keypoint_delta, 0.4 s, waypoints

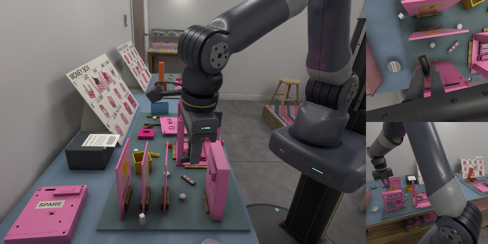R 33 272 398, -2 100 9, -19 -10 98, 13. Base. Camera 443, 2 44 90, 100 -4 0

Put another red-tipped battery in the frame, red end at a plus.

R511496589508500499484503478 B500500500
